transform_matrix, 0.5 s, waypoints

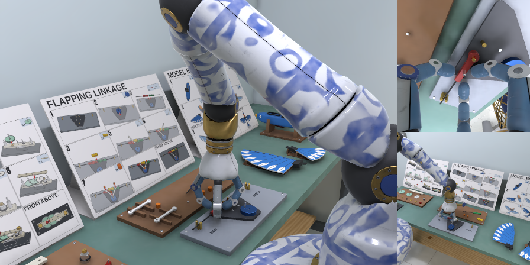R 455 -61 24, 0 2 -100, -95 -31 0, 27, tips 0 -23 133, 18 11 132, -17 11 132. Base. Camera -156 478 485, 74 -59 -32, -62 -79 1
matrix: 0.308 -0.952 -0.003 0.455 -0.951 -0.308 0.020 -0.061 -0.020 -0.003 -1.000 0.024; gripper: 0.027; thumb: 0.000 -0.023 0.133; index: 0.018 0.011 0.132; middle: -0.017 0.011 0.132
base: 0.000 0.000 0.000

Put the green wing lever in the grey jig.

matrix: 0.462 -0.887 -0.009 0.591 -0.887 -0.462 0.001 -0.136 -0.005 0.008 -1.000 0.046; gripper: 0.026; thumb: 0.000 -0.022 0.133; index: 0.018 0.011 0.133; middle: -0.018 0.011 0.133
